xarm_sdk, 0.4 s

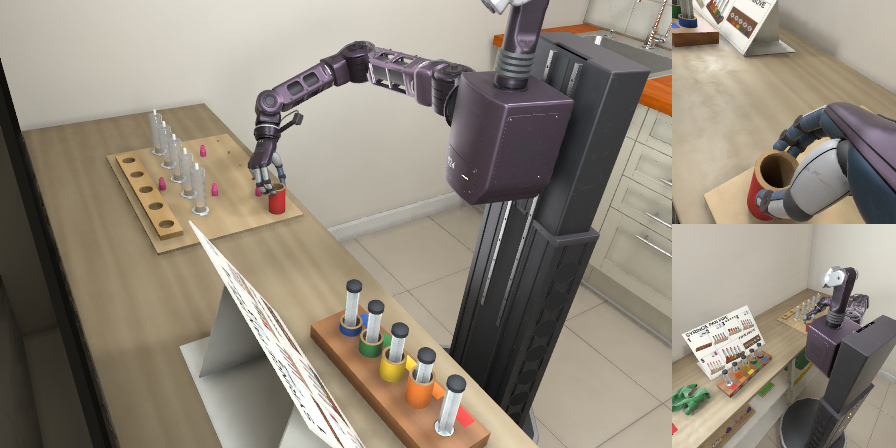R 436 -278 75, -30 31 -90, 71 71 1, 35, tips 13 16 104, 20 63 105, 5 64 105, -8 34 55, -18 33 50. Base. Camera 677 863 765, -27 -78 -56, -96 29 6
arm.set_servo_cartesian([436.4, -278.4, 75.1, 179.6, -25.8, 135.0])
arm.set_gripper_position(371)
arm.move_thumb(13.1, 15.6, 104.3)
arm.move_index(20.1, 63.0, 105.0)
arm.move_middle(5.2, 63.7, 104.7)
arm.move_ring(-8.4, 34.0, 54.6)
arm.move_little(-17.8, 32.7, 49.6)
base.move(0.0, 0.0, 0.0)

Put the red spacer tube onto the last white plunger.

arm.set_servo_cartesian([436.8, -276.0, 92.6, 179.6, -25.8, 135.0])
arm.set_gripper_position(206)
arm.move_thumb(13.1, 28.4, 102.0)
arm.move_index(19.0, 57.5, 104.2)
arm.move_middle(5.3, 56.7, 103.8)
arm.move_ring(-8.3, 33.9, 51.2)
arm.move_little(-16.5, 32.7, 46.5)
